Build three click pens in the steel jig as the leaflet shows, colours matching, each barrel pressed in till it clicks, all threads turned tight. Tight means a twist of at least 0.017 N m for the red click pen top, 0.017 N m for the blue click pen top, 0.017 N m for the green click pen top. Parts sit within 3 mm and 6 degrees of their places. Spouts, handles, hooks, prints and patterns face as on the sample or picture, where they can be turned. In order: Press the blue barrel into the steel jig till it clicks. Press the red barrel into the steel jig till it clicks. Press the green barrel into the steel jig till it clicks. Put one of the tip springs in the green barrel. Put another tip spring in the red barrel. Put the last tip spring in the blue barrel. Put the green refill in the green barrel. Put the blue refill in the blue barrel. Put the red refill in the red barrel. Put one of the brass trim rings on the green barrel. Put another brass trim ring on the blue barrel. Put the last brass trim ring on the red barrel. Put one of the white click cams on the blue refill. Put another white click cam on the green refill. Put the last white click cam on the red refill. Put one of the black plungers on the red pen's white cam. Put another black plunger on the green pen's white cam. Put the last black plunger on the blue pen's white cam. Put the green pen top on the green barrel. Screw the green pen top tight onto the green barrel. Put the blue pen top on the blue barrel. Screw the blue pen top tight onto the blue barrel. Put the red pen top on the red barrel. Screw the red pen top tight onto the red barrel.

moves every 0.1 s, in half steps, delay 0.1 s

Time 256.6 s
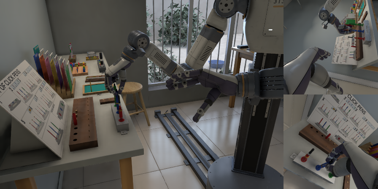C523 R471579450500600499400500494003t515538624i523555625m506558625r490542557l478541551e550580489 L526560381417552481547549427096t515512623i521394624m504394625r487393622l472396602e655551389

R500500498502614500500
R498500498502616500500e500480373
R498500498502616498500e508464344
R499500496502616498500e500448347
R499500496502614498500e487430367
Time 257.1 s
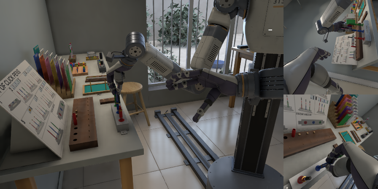C523 R470579450500600499441501581003t515538624i523555624m506558625r490542556l478541551e552574457 L526560380417552481547549427096t515512623i521394624m504394625r487393622l472396602e655551389

R498500498502616498500e479408370
R500500498502614498500e472386375
R501500496502600498500e465382400
R501500496502584498500e461392432
R500500498502552498500
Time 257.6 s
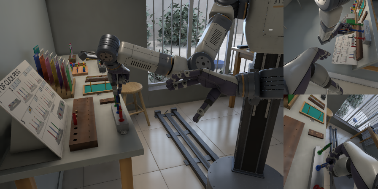C523 R470579450500600500527500596003t515538624i523555624m506558625r490542556l478541551e545548431 L526560380417552481547549427096t515512623i521394624m504394625r487393622l472396602e655551389

Rt501507498i499497499r499501500e486470488
R500500500t501505498i499498499m500496498
hold
hold
Rm500497499
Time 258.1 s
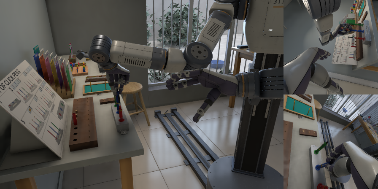C523 R470580450500600500536500593004t515537624i523555624m506557625r489543556l478541551e543544429 L526560381417552481547549427096t515512623i521394624m504394625r487393622l472396602e655551389

Rt500505499m500498499
R500500500500498500500t500502500i500499500m500499500
R500500500500496500500t500499500i500501500m500501500e505492491
R500500500500492500500t500497500i500503500m500503500e510490487
R500500500500488500500t500495500i500506500m500505500e514492486
R500500500500480500500t500493500i500509500m500508500r500498503l500500503e520496483
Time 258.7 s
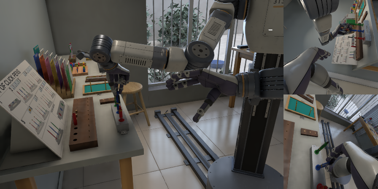C523 R470579450500600500531500595010t515534624i523558624m506560625r489543556l478541551e545543427 L526560380417552481547549427096t515512623i521394624m504394625r487393622l472396602e655551389

R500500498500466500500i500507501m500506500r500499503l500499503e531498478
R500500500500436500500m500503500r500498507l501498506
R502500498500408500500t500498500r500500504e578552494
R504500499500390502500r500500504l500500503e581580518
R502500502500386502500r500500502l500500502e564604556
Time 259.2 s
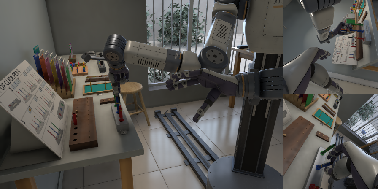C523 R471579449500600500471500596022t515528624i523565625m506566625r490541563l478540557e559552425 L526560380417552481547549427096t515512623i521394624m504394625r487393622l472396602e655551389

R500500502500386500500r500500502e541612587
R500502500500386500500i501500500e526596593
R502500500500384500500r500500501l501500501
R502500502500384500500r500499501e503550570
R500498502498384500500
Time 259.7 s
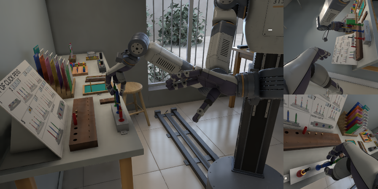C523 R471579449500600501404500528023t515528624i524565625m506566625r490541565l479539559e566572445 L526560381417552481547549427096t515512623i521394624m504394625r487393622l472396602e655551389

R500500502498386500500r500499501
R498500502498386500500
R499502504498386498500
R499502504498384498500
R498500502498386498500
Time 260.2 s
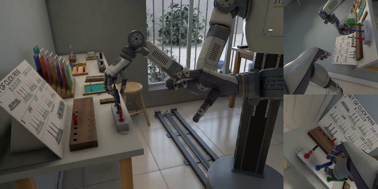C523 R471580450500600501425500434023t515528624i524565625m506566625r490540566l479539559e554577464 L526560381417552481547549427096t515512623i521394624m504394625r487393622l472396602e655551389

R498500502500386498500
R498500502500386498500e416470600
R498498502498384498500e410458633
R499500506498386496500e407438641
R499500506499398496500e414422618
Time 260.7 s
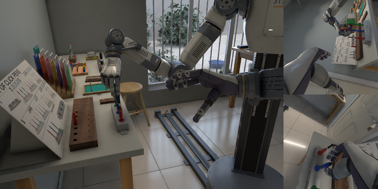C523 R471579449499600500514501401023t515528624i524565625m506566625r490540566l479539559e533569490 L526560381417552481547549427096t515512623i521394624m504394625r487393622l472396602e655551389

R499500506499416496500e427418588
R499498504500450498500
R499498504500480498500
hold
R500500502500500498500
